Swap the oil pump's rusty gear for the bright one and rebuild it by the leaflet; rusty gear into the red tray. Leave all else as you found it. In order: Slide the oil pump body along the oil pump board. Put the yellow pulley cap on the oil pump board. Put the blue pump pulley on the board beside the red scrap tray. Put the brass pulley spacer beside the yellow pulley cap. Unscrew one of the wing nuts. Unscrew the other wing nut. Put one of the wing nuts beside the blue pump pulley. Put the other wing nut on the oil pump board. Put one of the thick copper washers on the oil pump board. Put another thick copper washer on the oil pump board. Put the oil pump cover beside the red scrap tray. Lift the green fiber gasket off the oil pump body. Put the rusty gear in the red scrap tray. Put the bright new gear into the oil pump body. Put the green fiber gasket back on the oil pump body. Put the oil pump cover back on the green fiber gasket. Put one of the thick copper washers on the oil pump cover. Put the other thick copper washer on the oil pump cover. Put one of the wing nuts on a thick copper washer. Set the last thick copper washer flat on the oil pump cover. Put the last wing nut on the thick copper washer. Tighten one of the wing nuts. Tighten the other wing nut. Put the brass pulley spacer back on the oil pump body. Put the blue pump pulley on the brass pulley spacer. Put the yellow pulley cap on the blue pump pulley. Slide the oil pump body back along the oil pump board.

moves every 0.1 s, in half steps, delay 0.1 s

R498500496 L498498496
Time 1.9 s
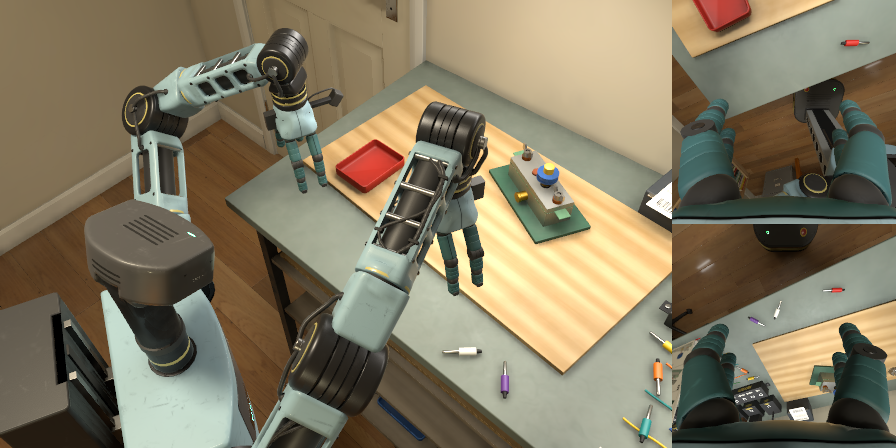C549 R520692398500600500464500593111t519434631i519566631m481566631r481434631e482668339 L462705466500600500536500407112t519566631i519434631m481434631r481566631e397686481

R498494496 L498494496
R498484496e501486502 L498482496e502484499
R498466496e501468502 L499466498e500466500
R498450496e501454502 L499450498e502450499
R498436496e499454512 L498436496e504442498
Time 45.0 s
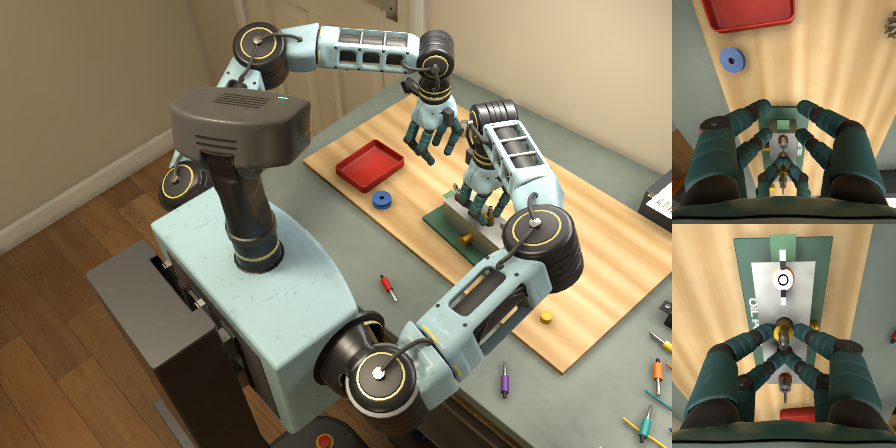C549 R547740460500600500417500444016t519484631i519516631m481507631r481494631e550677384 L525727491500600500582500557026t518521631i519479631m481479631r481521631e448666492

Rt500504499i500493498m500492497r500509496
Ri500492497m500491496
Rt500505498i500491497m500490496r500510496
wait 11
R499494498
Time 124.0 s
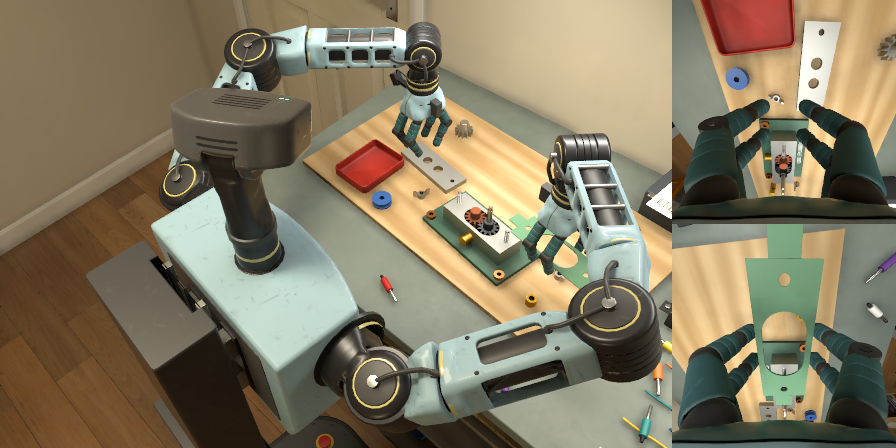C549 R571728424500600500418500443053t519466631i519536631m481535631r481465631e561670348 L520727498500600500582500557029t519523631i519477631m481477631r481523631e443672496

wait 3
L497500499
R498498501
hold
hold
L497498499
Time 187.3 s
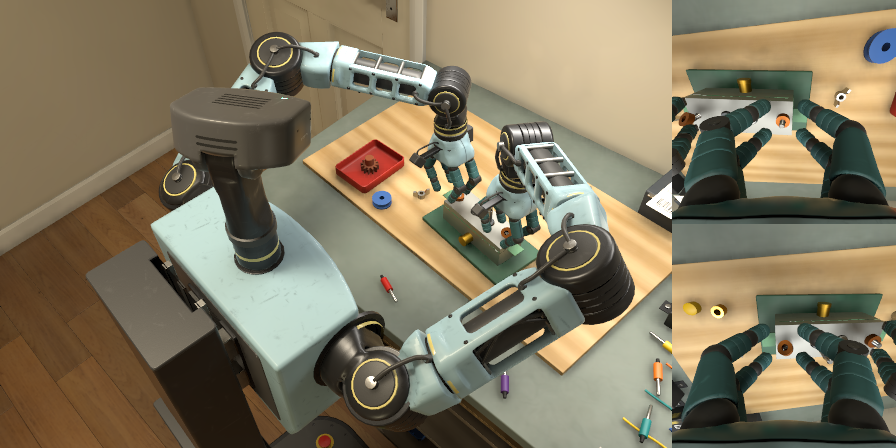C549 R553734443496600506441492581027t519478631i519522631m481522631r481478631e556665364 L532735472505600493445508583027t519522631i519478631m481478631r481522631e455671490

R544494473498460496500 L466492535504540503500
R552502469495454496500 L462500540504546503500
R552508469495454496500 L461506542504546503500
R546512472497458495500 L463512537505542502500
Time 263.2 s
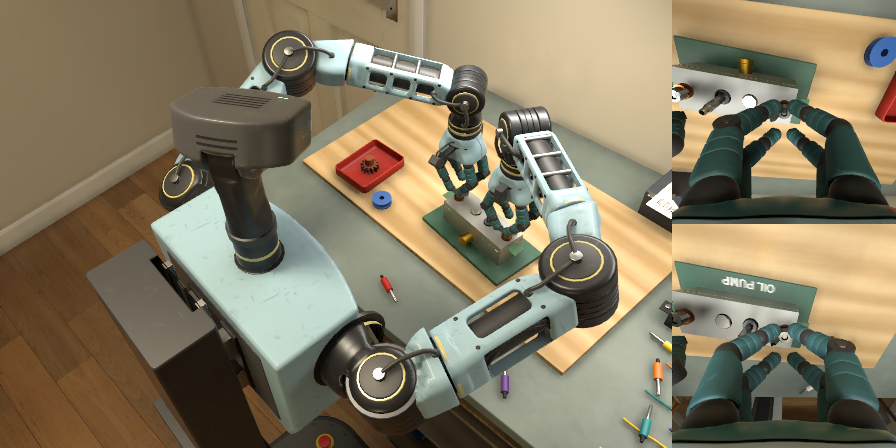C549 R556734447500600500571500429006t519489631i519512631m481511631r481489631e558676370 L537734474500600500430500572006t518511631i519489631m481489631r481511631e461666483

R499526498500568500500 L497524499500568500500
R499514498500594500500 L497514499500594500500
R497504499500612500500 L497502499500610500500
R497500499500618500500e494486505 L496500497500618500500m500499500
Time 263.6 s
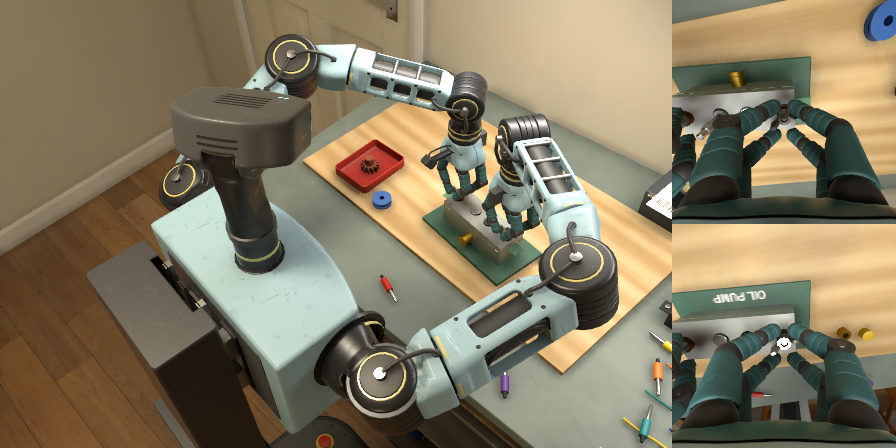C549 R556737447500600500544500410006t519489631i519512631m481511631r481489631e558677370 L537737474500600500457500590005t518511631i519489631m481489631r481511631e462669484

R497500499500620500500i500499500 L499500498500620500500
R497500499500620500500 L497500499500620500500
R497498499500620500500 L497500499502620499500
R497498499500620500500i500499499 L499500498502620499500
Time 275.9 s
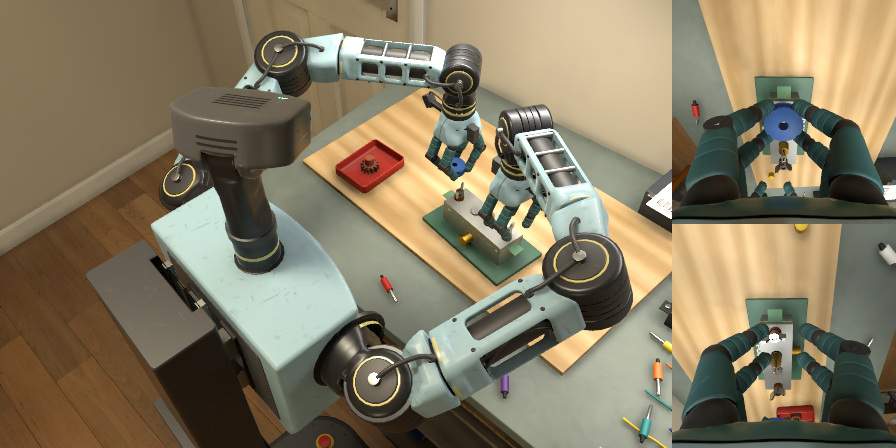C549 R556729439500600501418501443030t519477631i519524631m481523631r481477631e557669364 L536725475500600500582500557017t519516631i519483630m481482630r481517630e458668487

R541568391 L570496390499500498500
R538578399 L552508417i501506499m501506498r501494498
R532578409 L532520448
R523568434 L513520478
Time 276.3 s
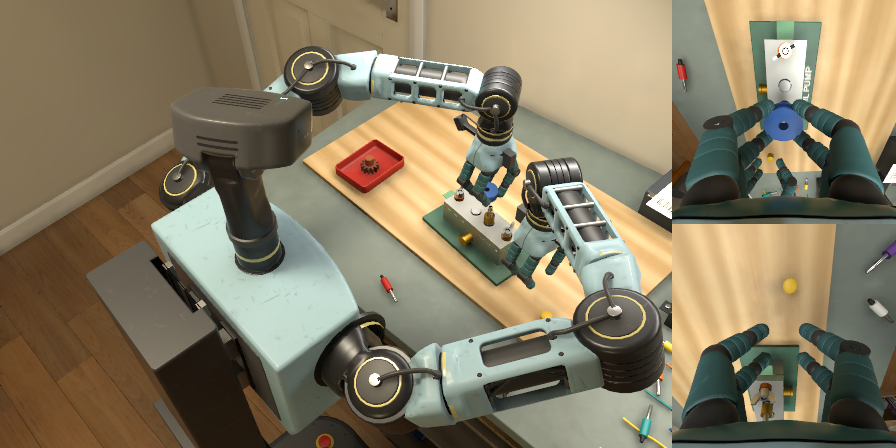C549 R564740421500600501418501443030t519477631i519524631m481523631r481477631e562673346 L548726458499600500582500557017t519516631i519483631m481482630r481517630e471669475

R511554461497500499500
R504532482
hold
hold
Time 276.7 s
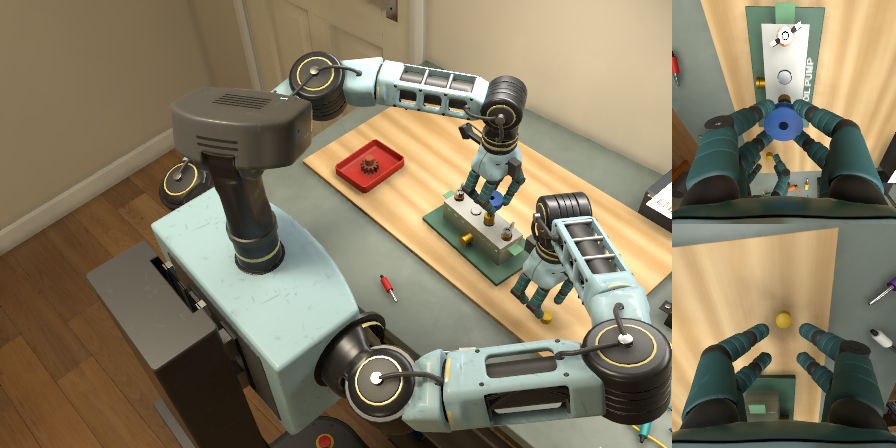C549 R566749414500600500418500443030t519477631i519524631m481523631r481477631e563677339 L549728456500600500582500557017t519516631i519483631m481482630r481517630e473671473

hold
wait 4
R496498502 L494498501
Lt499497499i501506498m501506498r501495498
hold
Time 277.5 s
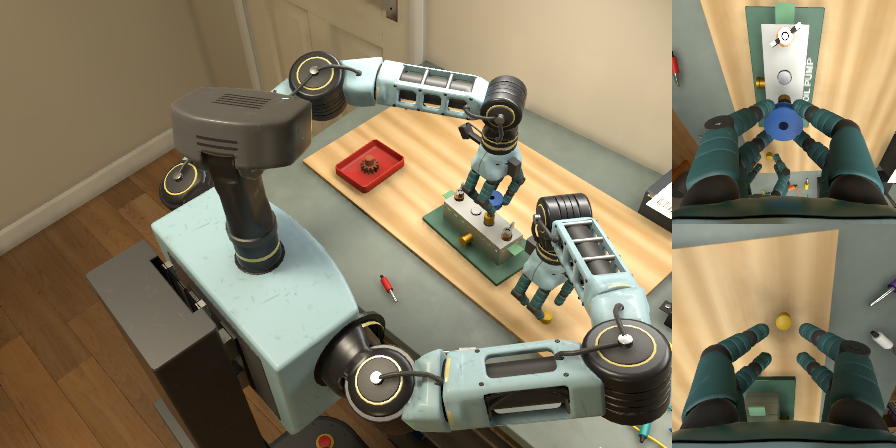C549 R566749414500600500418500443030t519477631i519524631m481523631r481477631e563677339 L549728456500600500582500557017t519516631i519483631m481482630r481517630e473671473

hold
hold
R497514499 L498506501
R497528499 L500512500
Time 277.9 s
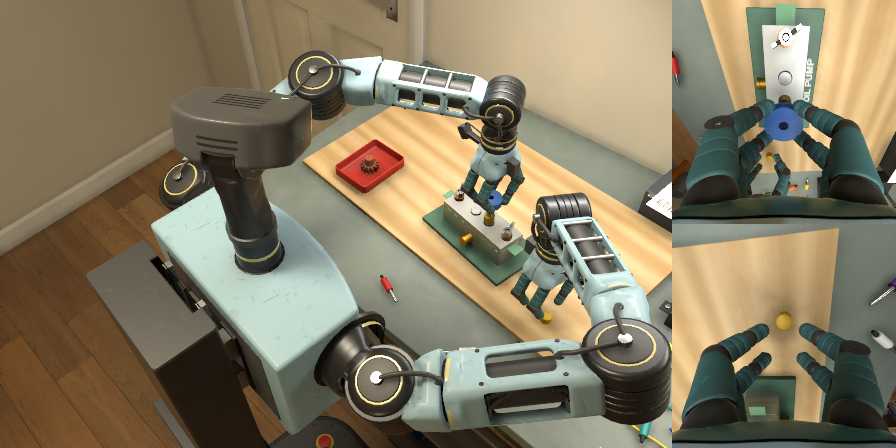C549 R566749414500600500418500443030t519477631i519524631m481523631r481477631e563677339 L549728456500600500582500557017t518516631i519483631m481482630r481517630e473670473

R497538499 L500518500
R497536499t500505500i500495500m500495500r500505500 L500520500
R497524499 L498526501
Rt500505500i500495500m500495500r500505500 L496530500
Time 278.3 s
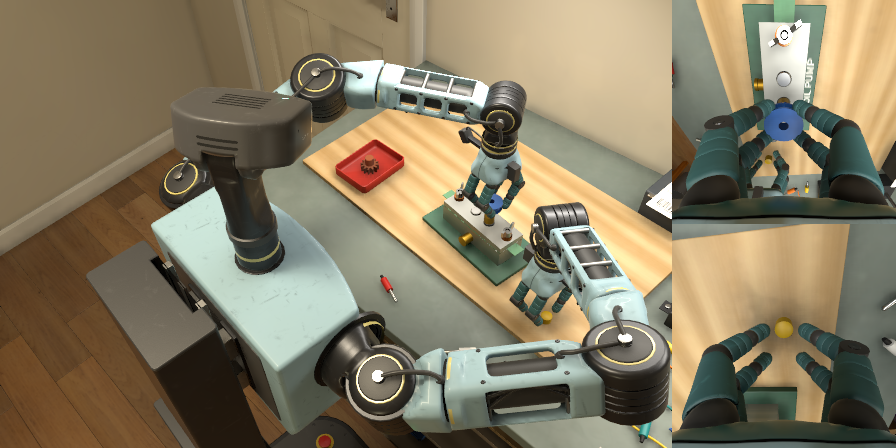C549 R566755414500600500418500443025t519480631i519521631m481521631r481479631e564679340 L549731456500600500582500557017t518516631i519483631m481482630r481517630e474672473

Rt500505500i500495500m500495500r500505500 L496530500500498500500
Rt500505500i500495500m500495500r500505500 L496526500t500498499i501504498m501504498r501496499
Rt500503500i500495500m500495500r500505500 L497518499t500499500i500501500m500501500r500499500
Rt500500499i500500499m500495500r500505500 Lt500501500i500499500m500499500r500501500
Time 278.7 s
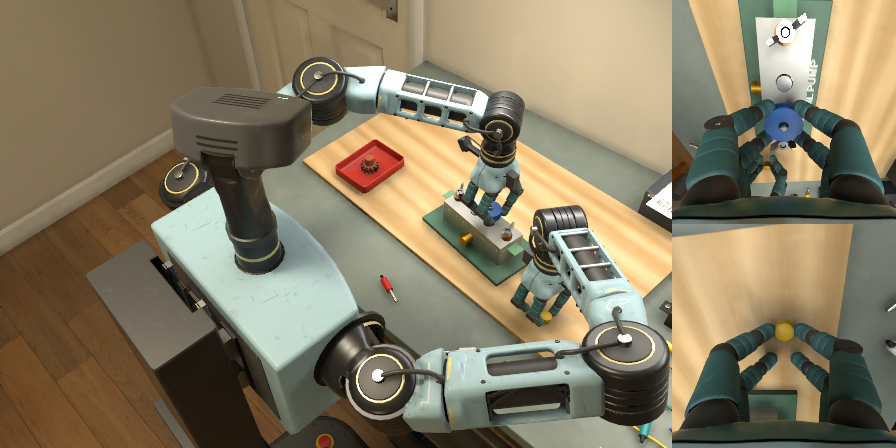C549 R566756414500600500418500443017t519484632i519517632m481514631r481486631e564680340 L549736456500600500582500558018t519517631i519483631m481482630r481517630e474674474

R498500501i500500499m500495500r500505500 Lt500503500i500497500m500497500r500503500
Rm500495500r500505500 Lt500505500i500495500m500495500r500505500
Rm500495500r500505500 Lt500514500i500486500m500486500r500514500
Rt500499500m500495500r500505500 Lt500513500i500488500m500490500r500512500
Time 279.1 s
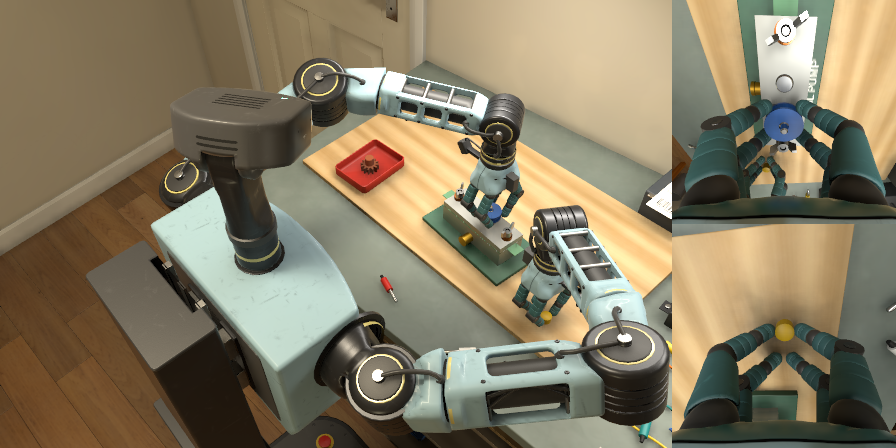C549 R566756414500600500418500443018t519484631i519518631m481508631r481492631e564680340 L549737456500600500582500558030t519523631i519477631m481476631r481524631e474675474

Rt500501500m500499499r500501499 L496498502t500508500i500492500m500493500r500507500
Rt500504499i500494498m500495497r500505497 Lt500502500
R497498499t500503499i500495499m500497498r500504498
hold
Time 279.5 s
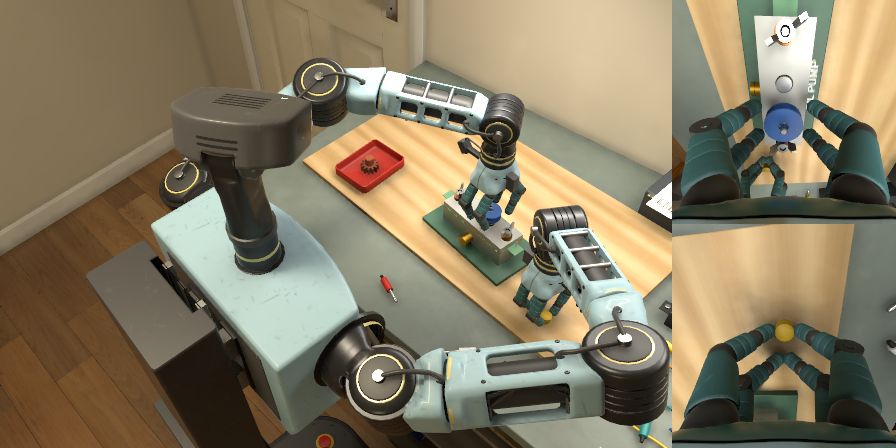C549 R566756414500600500418500443016t519484631i519517631m481507630r481493630e564680340 L549737457500600500582500558046t519531631i519469631m481469631r481531631e474675474

Rm500497499
L497496499
L497486499
L497472499
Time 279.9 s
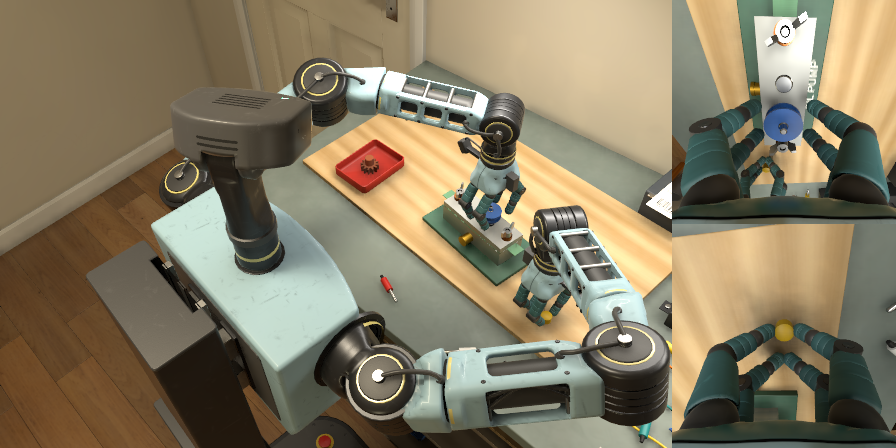C549 R566756414500600500418500443016t519484630i519517631m481507630r481493631e564680340 L549737457500600500582500558046t519531631i519469631m481469631r481531631e474674474

L496462500
L496460500
L496470500
hold
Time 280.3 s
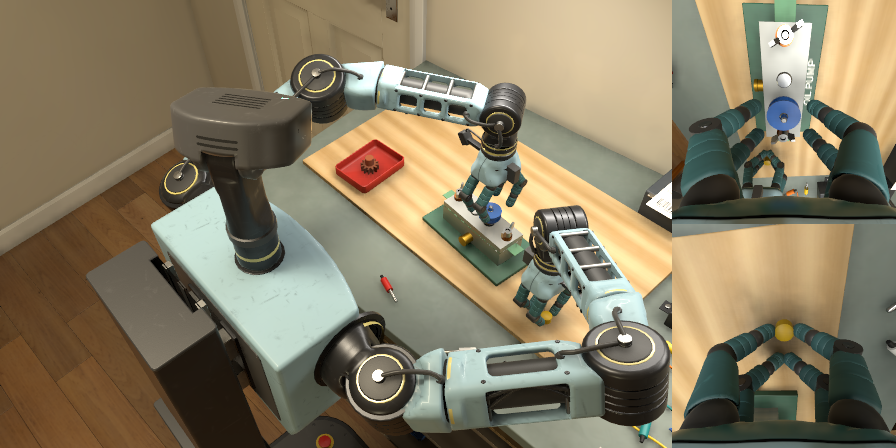C549 R566756414500600500418500443016t519484630i519517631m481507630r481493631e564680340 L549731457500600500582500558046t519531631i519469631m481469631r481531631e474672473

R498492501
R498486501
R497478499t500503499i500495498r500504498
R496470502m500496498
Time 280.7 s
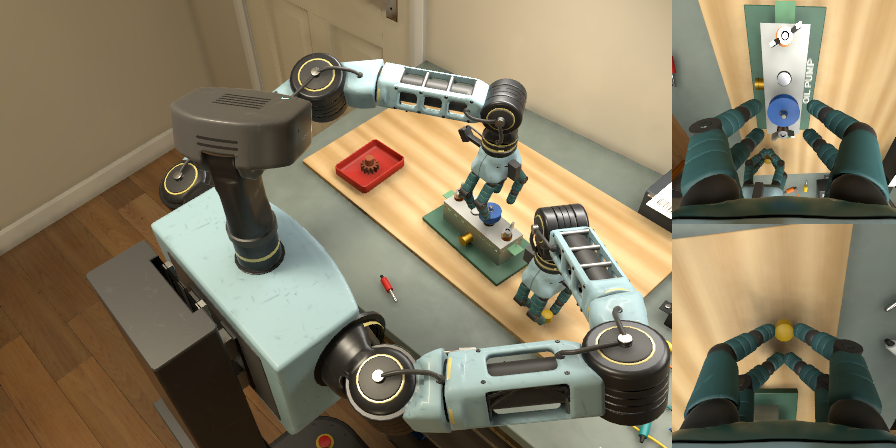C549 R567755414500600500418500443016t519484630i519517631m481507630r481493631e564680340 L549730456500600500582500558046t519531631i519469631m481469631r481531631e474672473

R498450514
R499432530r500504498e495472525
R501416546e491462540
R501408555
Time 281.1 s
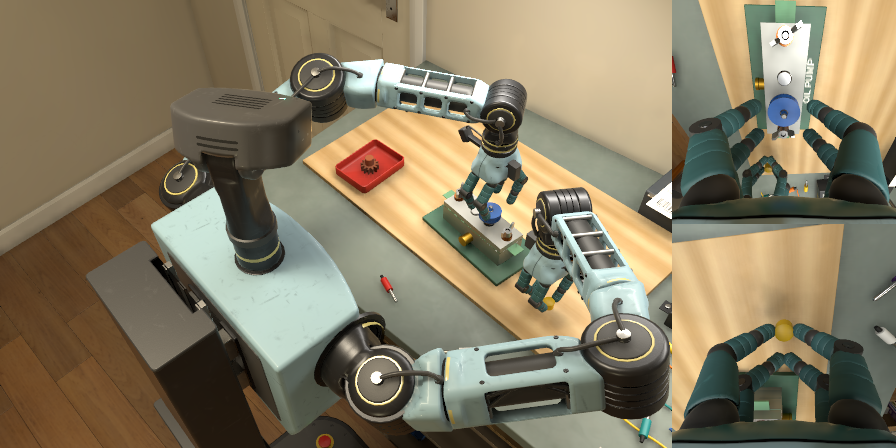C549 R567747417500600500418500443016t519484630i519517631m481507630r481494630e563677341 L549730456500600500582500558046t519531631i519469631m481469631r481531631e474672473

R502406560i500495498m500495498r500505498
R502412557t500504499i500494498
R500430545
R500450531m500494498r500506498
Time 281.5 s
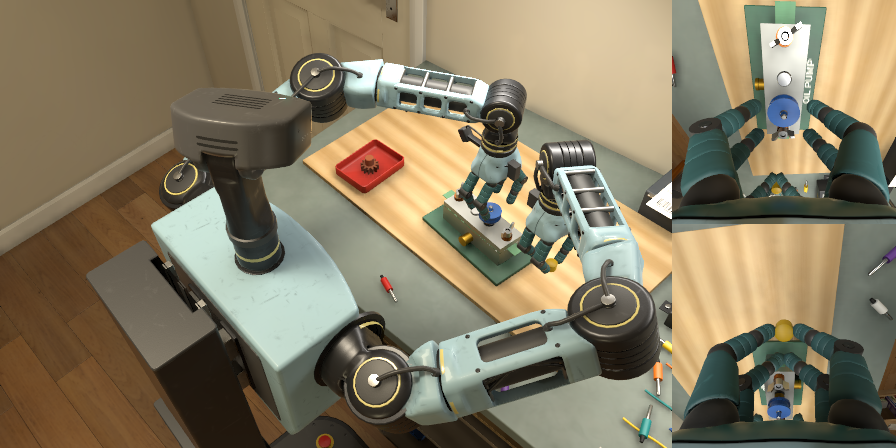C549 R568731426500600500418500443016t519484630i519516630m481506630r481494630e561671349 L549730457500600500582500558046t519531631i519469631m481469631r481531631e474672473

R497472517t500505499i500493498
Rr500506497
R498496501m500494497
hold
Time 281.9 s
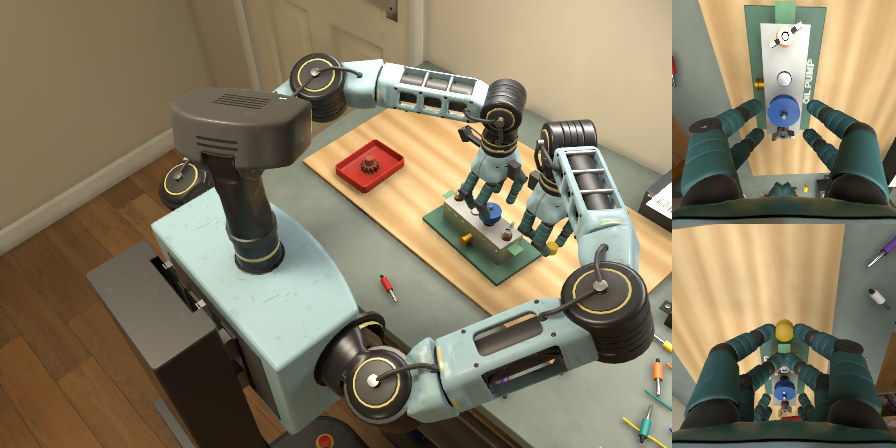C549 R568727430500600500418500443015t519485631i519517631m481506630r481494630e560669353 L549730456500600500582500558046t519531631i519469631m481469631r481531631e474672473

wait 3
R497500499
hold
hold
L493488504t500507500i500493500m500493500r500507500
L483476511
R489498510 L459472530
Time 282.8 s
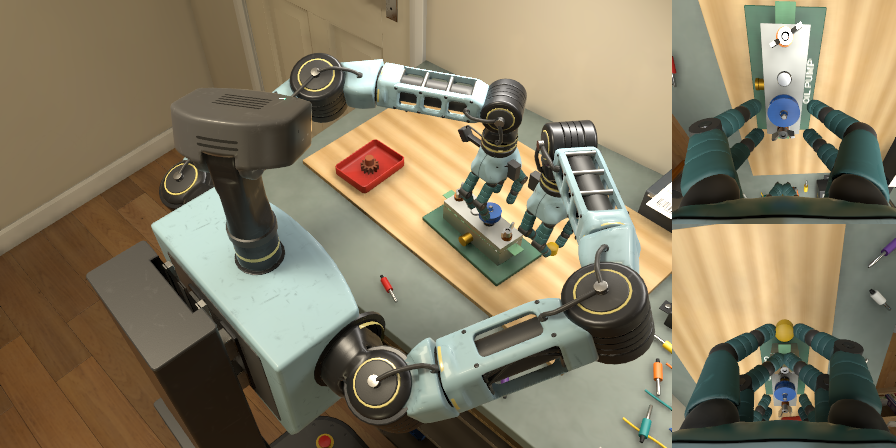C549 R568727429500600500418500443015t519485631i519517631m481506630r481494630e560669353 L549729457500600500582500558052t519535631i519466631m481466631r481533631e473671474

R478496527 L433474548
R459492557 L412478565
R443490581 L401480575e409478569
R431488598 L396480578
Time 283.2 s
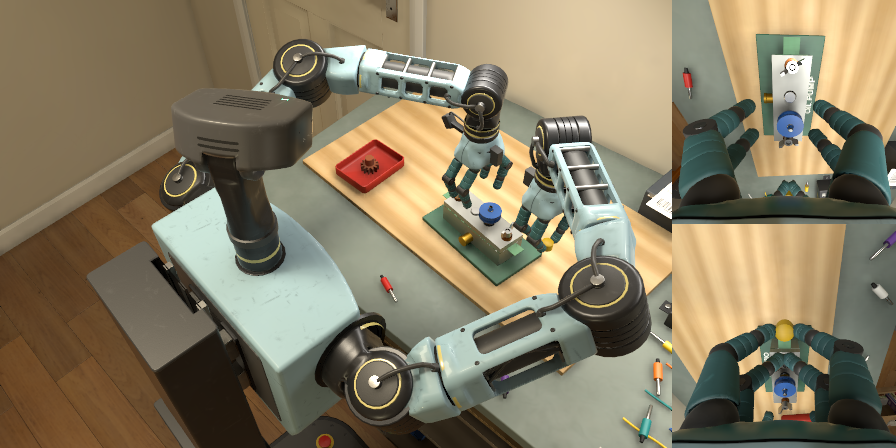C549 R565726433500600500418500443015t519485631i519517631m481506630r481494630e559669357 L540725463501600500582499558059t519538631i519462631m481463630r481537631e465668481

R426488605 L396480578499502503500
R427490603 L395480576
R432494596 L397480575
R450508568 L399482574
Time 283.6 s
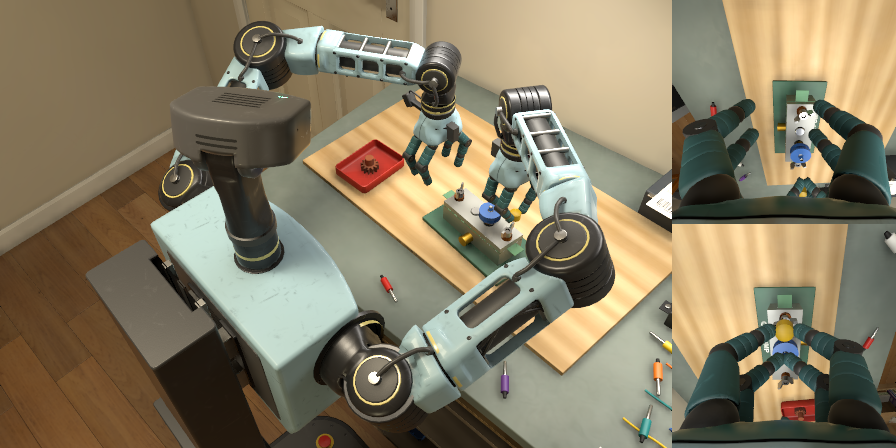C549 R552725453500600499418500443015t519485631i519517631m481506630r481494630e551669378 L521721478501600500582499557059t519538631i519462631m481462630r481537631e443666494

R469518541 L405482569
R488518515 L425486554
L447488536
L472494519
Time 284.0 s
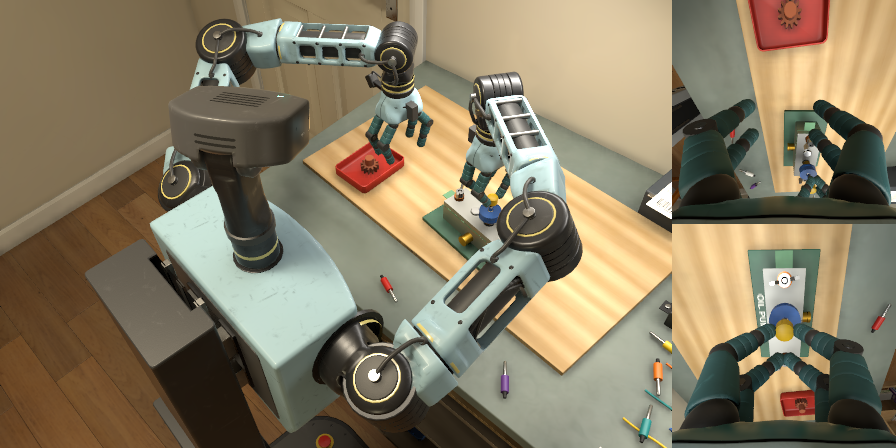C549 R547727460500600499418500443015t519485631i519517631m481506630r481494630e548670383 L506719490501600500582499557059t519538631i519462631m481462630r481537631e428667498

R501500497
L496498500
hold
hold
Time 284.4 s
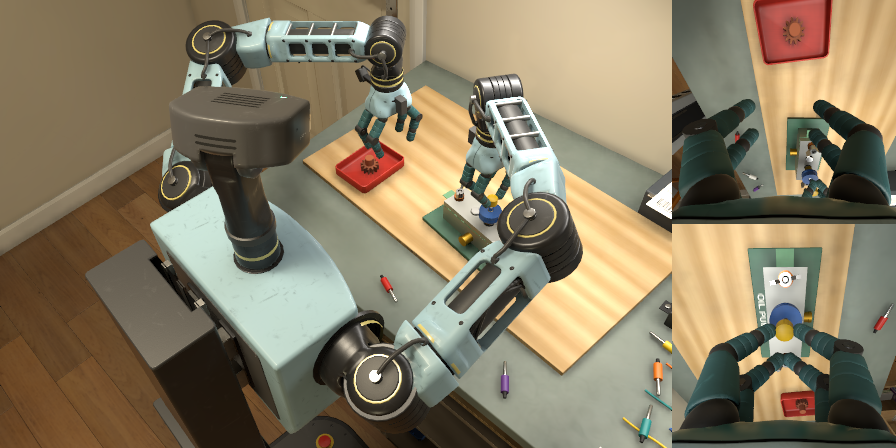C549 R547727460500600500418500443015t519485631i519517631m481506630r481494630e548670383 L503718491500600500582500557059t519538631i519462631m481462630r481537631e427668498

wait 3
R502498495 L502498495
hold
L502498495
hold
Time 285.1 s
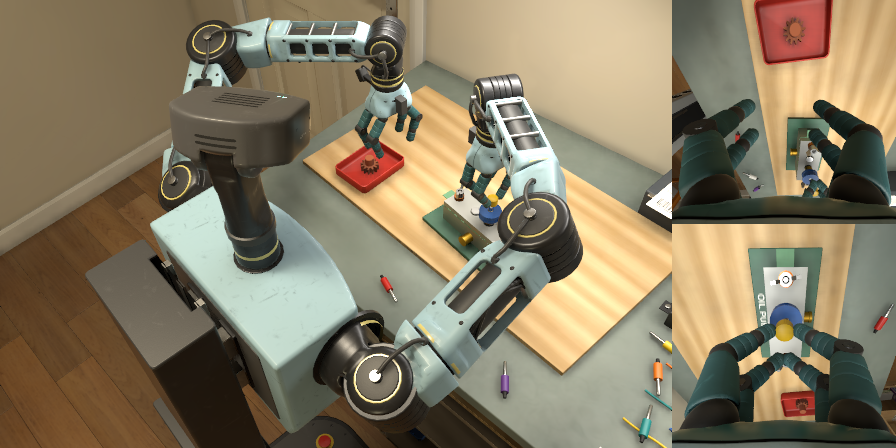C549 R547727460500600500418500443015t519485631i519517631m481506630r481494630e548670383 L504718491500600500582500557059t519538631i519462631m481462630r481537631e427668498

hold
hold
R497504495
R495508496
R495512496501500502500
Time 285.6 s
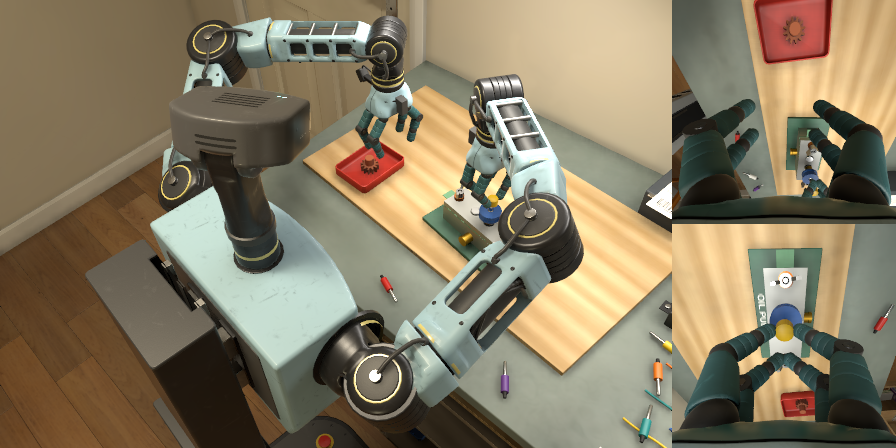C549 R547728460500600500418500443015t519485631i519517631m481506630r481494630e548670383 L504718491500600500582500557059t519538631i519462631m481462630r481537631e428668498

R498514496
R498516496
R500514496
R498510496
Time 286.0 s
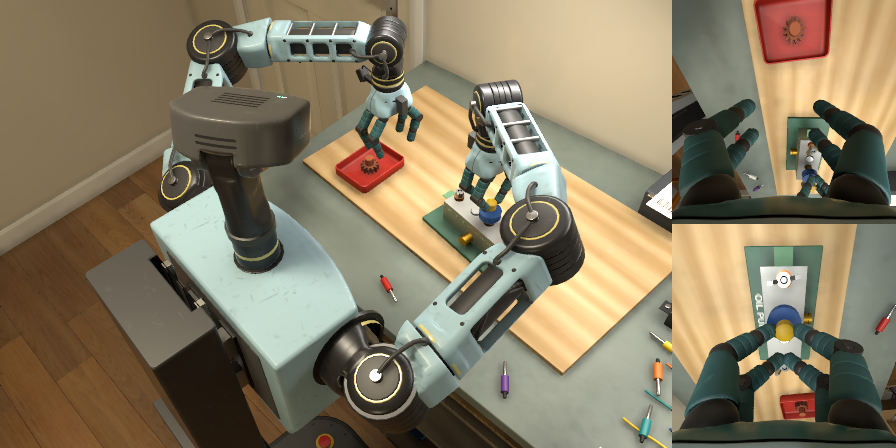C549 R547730460500600500418500443015t519485631i519517631m481506630r481494630e548671383 L504718491500600500582500557059t519538631i519462631m481462630r481537631e427668498

hold
hold
hold
Rt500503498i500495498m500495498r500505498
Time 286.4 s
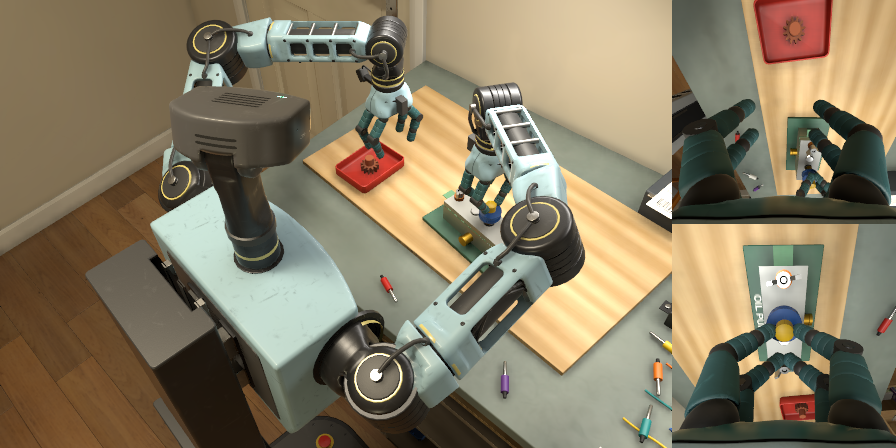C549 R547731460500600500418500443015t519485631i519517631m481506630r481494630e549672383 L504718491500600500582500557059t519538631i519462631m481462630r481537631e427668498

Rt500501499i500498499m500498499r500502499
Rt500499500i500501500m500501500r500499500
Rt500497500i500503500m500503500r500497500
Rt500495500i500505500m500505500r500495500
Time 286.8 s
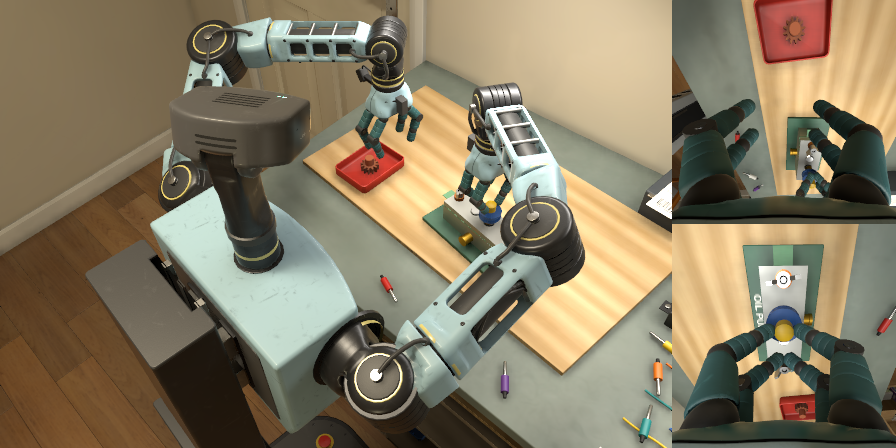C549 R547731460499600500418500443018t519483631i519518631m481507630r481493630e549672383 L504718491500600500582500557059t519538631i519462631m481462630r481537631e427668498

Rt500491500i500509500m500514500r500486500
Rt500495501i500504501m500513501r500487501
Rt500498500i500501500r500490500
R501496497t500501500i500499500m500505500r500495500
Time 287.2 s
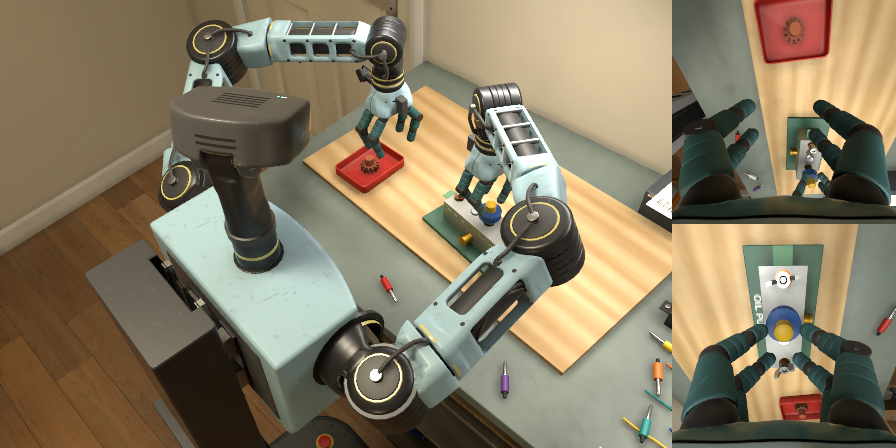C549 R547731460499600500418500443031t519476631i519524631m481520631r481480631e549672383 L504718491500600500582500557059t519538631i519462631m481462630r481537631e427668498

R501486497m500503500
R497474495
R485472488
R474480480
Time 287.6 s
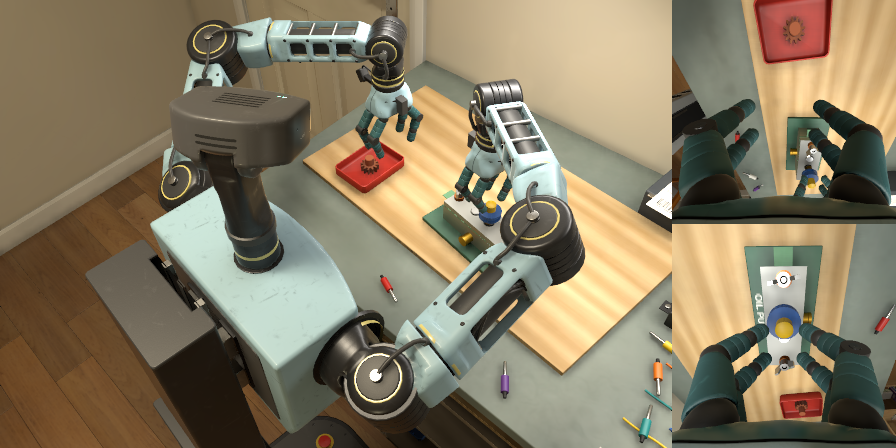C549 R546728459499600500418500443030t519477631i519523631m481523631r481477631e549671382 L504718491500600500582500557059t519538631i519462631m481462630r481537631e427668498

R473492478
R477504482
R487512489
R494516492
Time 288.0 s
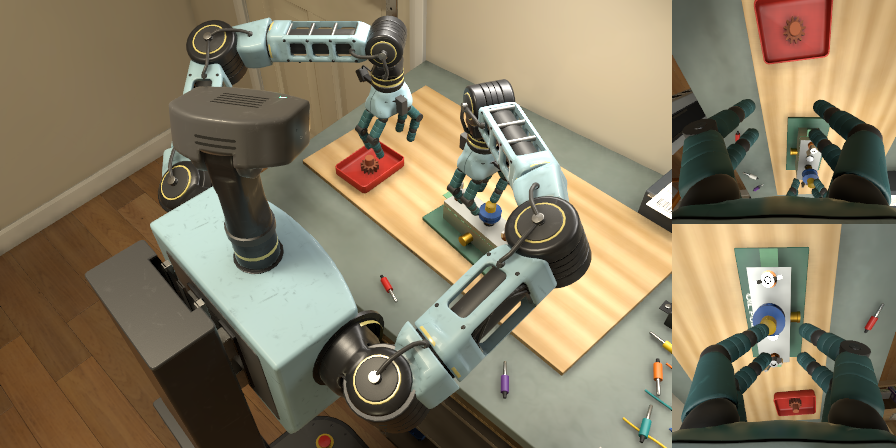C549 R542728457500600501418500443030t519477631i519523631m481523631r481477631e549669380 L504718491500600500582500557059t519538631i519462631m481462630r481537631e427668498

R497514495
R498516496
R498508496 L501500497
R501500497t500501501
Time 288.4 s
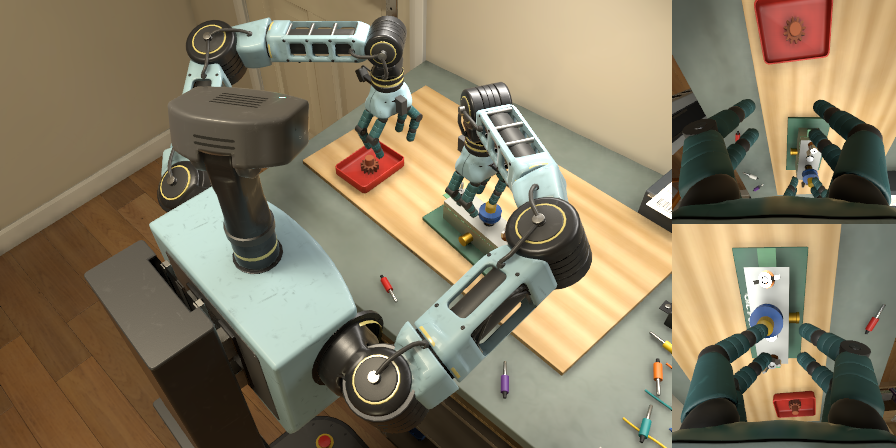C549 R542728457501600501418501443031t518476630i519523631m481523631r481477631e550669380 L503718491500600500582500557059t519538631i519462631m481462630r481537631e428668498

R508494503
R516490510t500502501
R522496513
R525506514t501500500
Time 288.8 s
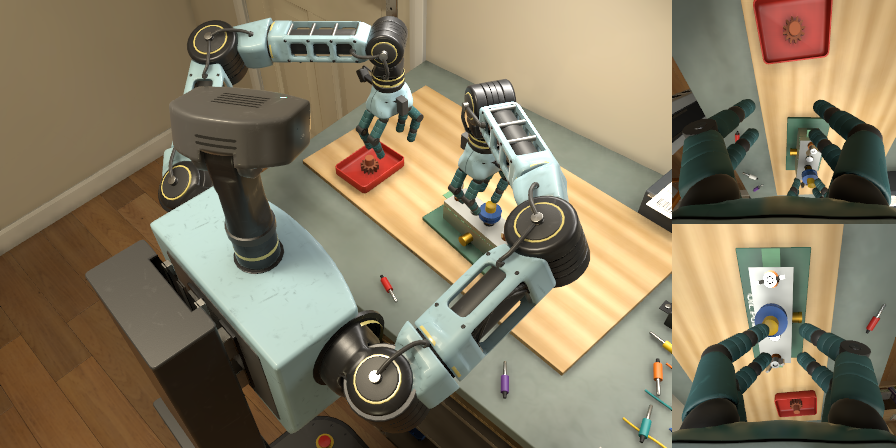C549 R544728458500600500418500443029t518477632i519523631m481523631r481477631e549670381 L504718491500600500582500557059t519538631i519462631m481462630r481537631e428668498

R518520509500500500500t500499499
R509528504
R502524499
hold
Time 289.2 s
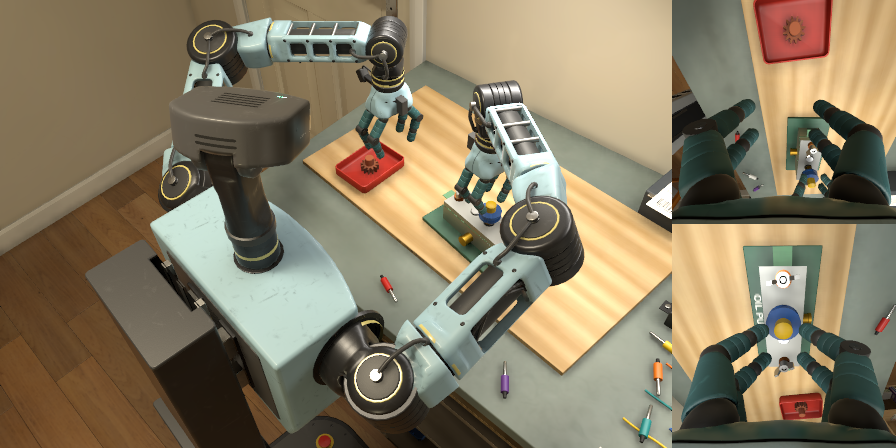C549 R547731460499600500418499443030t518477631i519523631m481523631r481477631e549672383 L504718491500600500582500557059t519538631i519462631m481462630r481537631e428668498

hold
Rt500504500i500495500m500495500r500504500
hold
R501498497t500504500r500504500
